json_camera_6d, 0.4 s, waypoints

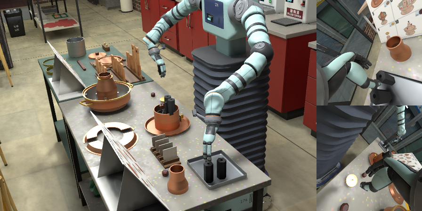R 18 -175 2161, 7 90 43, 38 37 -85, 27, tips 13 20 104, 18 59 106, 4 59 105. L 189 185 1448, 7 90 44, 24 -44 87, 46, tips 13 -10 105, 18 -69 105, 3 -68 105. Base. Camera 1687, -7 -90 -44
{"right": {"position": [0.018, -0.175, 2.161], "rotation": [0.922, -0.225, 0.314, 0.379, 0.374, -0.846], "gripper": 0.027, "thumb": [0.013, 0.020, 0.104], "index": [0.018, 0.059, 0.106], "middle": [0.004, 0.059, 0.105]}, "left": {"position": [0.189, 0.185, 1.448], "rotation": [-0.969, -0.040, 0.245, 0.237, -0.440, 0.866], "gripper": 0.046, "thumb": [0.013, -0.010, 0.105], "index": [0.018, -0.069, 0.105], "middle": [0.003, -0.068, 0.105]}, "base": [0.000, 0.000, 0.000]}

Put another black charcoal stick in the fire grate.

{"right": {"position": [0.018, -0.175, 2.160], "rotation": [0.922, -0.225, 0.314, 0.379, 0.374, -0.846], "gripper": 0.027, "thumb": [0.013, 0.019, 0.104], "index": [0.018, 0.059, 0.106], "middle": [0.004, 0.059, 0.105]}, "left": {"position": [0.191, 0.219, 1.463], "rotation": [-0.978, -0.024, 0.208, 0.198, -0.435, 0.878], "gripper": 0.032, "thumb": [0.013, -0.019, 0.105], "index": [0.018, -0.060, 0.105], "middle": [0.003, -0.060, 0.105]}, "base": [0.000, 0.000, 0.000]}
